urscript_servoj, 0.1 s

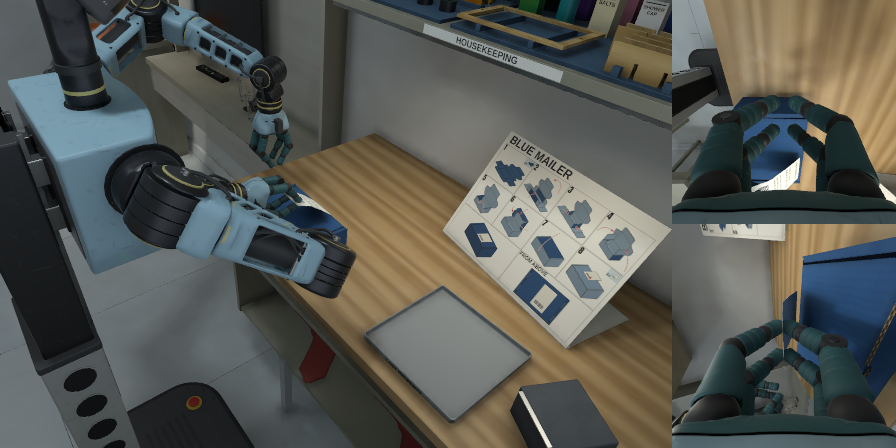R joints 55 24 -100 131 -19 -111 -86, 410 -30 1002, 93 -3 -37, -36 1 -93, 0, tips 19 -7 130, 19 5 131, -19 6 130, -19 -6 131. L joints 114 36 -121 103 -74 71 57, 467 146 1004, 0 0 -100, 100 -3 0, 8, tips 18 12 131, 19 -12 131, -19 -12 131, -19 12 131. Torso joints 747. Base. Camera -96 -807 1642, 51 61 -61, 79 -61 4
servoj([0.9544, 0.4107, -1.7453, 2.2906, -0.3291, -1.9341, -1.5068]) # right
rq_move(255) # right
set_thumb([0.019, -0.007, 0.130]) # right
set_index([0.019, 0.005, 0.131]) # right
set_middle([-0.019, 0.006, 0.130]) # right
set_ring([-0.019, -0.006, 0.131]) # right
servoj([1.9960, 0.6270, -2.1145, 1.7955, -1.2877, 1.2350, 0.9948]) # left
rq_move(237) # left
set_thumb([0.018, 0.012, 0.131]) # left
set_index([0.019, -0.012, 0.131]) # left
set_middle([-0.019, -0.012, 0.131]) # left
set_ring([-0.019, 0.012, 0.131]) # left
set_torso([0.747])
set_base([0.000, 0.000, 0.0000])

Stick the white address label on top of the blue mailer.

servoj([0.9477, 0.3806, -1.7402, 2.2803, -0.3226, -1.9478, -1.5131]) # right
set_thumb([0.019, 0.001, 0.127]) # right
set_index([0.019, -0.007, 0.124]) # right
set_middle([-0.019, -0.004, 0.125]) # right
set_ring([-0.019, 0.005, 0.125]) # right
set_index([0.019, -0.013, 0.131]) # left
set_middle([-0.019, -0.013, 0.131]) # left
